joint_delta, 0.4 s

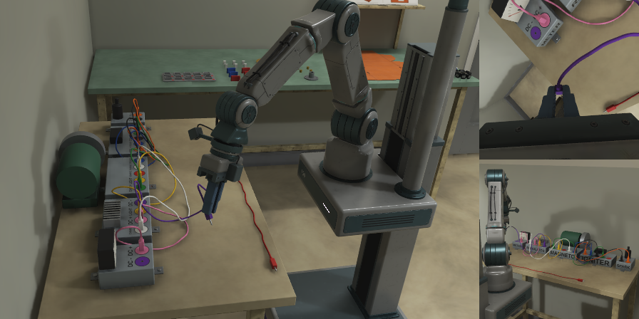R joints -36 26 -4 96 6 38 72, 552 335 976, 27 22 -94, -62 -70 -35, 11. Torso joints 457. Base. Camera 715 1209 1580, -22 -85 -48, -97 22 5

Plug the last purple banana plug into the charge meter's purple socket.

R475572464391386514439489 B500500500
